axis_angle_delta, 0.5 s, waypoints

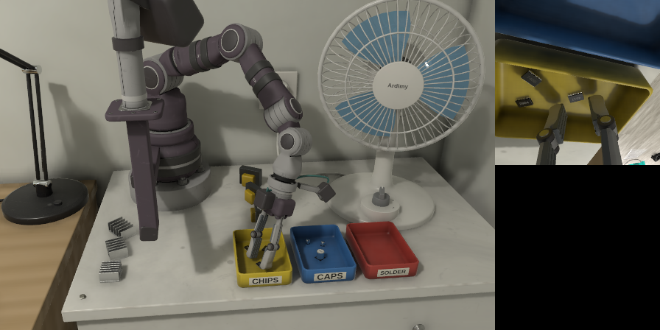R 159 -271 808, -29 -18 -94, 52 -86 0, 23. Camera 84 -866 1263, 8 89 -44, 100 -9 0

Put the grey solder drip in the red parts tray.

position: -6.1 8.0 12.2; rotation: 0.08 -0.36 -0.93 33.6
